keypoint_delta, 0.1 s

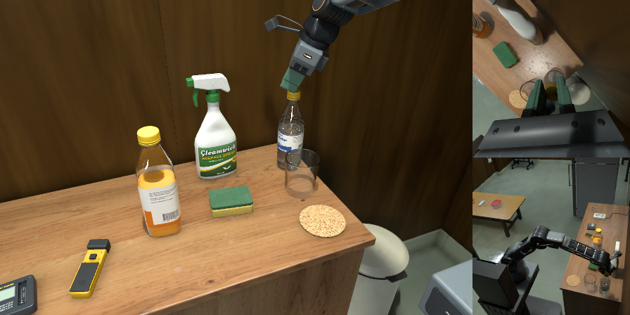R 122 315 786, -40 91 8, 22 1 98, 21. Camera 550, -1 55 83, 100 2 0

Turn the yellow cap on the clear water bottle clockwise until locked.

R497527500498499498506501505
